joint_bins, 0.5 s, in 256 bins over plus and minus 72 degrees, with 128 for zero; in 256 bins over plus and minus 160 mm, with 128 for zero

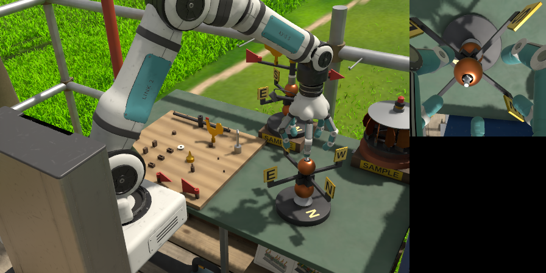R joints 26 25 100 0 55 22, 552 -232 223, 0 0 -100, 68 -74 0, 89, tips 0 -53 146, 50 -16 146, 31 43 147, -31 42 147, -50 -16 146. Torso joints 652. Base. Camera -421 -590 901, 68 49 -54, 56 -83 -5

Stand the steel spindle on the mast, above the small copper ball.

120 134 120 128 129 187 145 128 128 128 128 128 128 128 128 128 128 128 128 128 128 128 128 128 128 128
